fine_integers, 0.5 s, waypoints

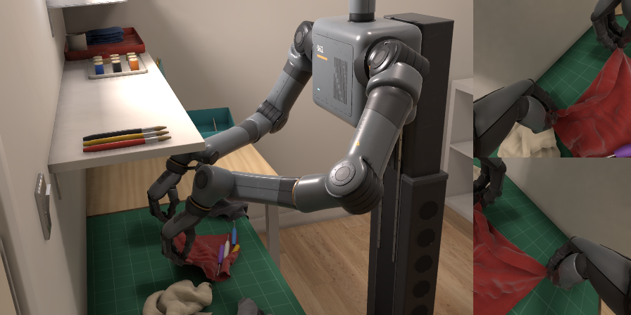R 566 -149 860, -11 -2 -99, 98 13 -11, 0, tips 17 46 121, 25 58 124, 6 53 123, -13 52 121. L 567 66 861, -8 1 -100, -97 21 8, 0, tips 16 -44 121, 24 -58 124, 6 -57 123, -13 -53 121. Base. Camera 732 1206 1581, -25 -89 -38, -95 29 -6
56596,-14867,85954,-20196,-23135,1369,0,1705,4581,12082,2452,5833,12449,560,5338,12281,-1304,5232,12104,56742,6590,86134,19349,-23981,-947,0,1648,-4439,12088,2445,-5761,12443,560,-5719,12343,-1313,-5323,12068,0,0,0

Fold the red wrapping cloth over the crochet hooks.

59782,-14975,83478,-19946,-22852,1943,0,1902,5641,11662,2351,4722,12047,560,5194,12206,-1315,5251,12105,60530,6430,83413,19136,-23687,-1589,0,1893,-5428,11648,2347,-4678,12037,560,-5456,12210,-1321,-5316,12070,5,0,-5
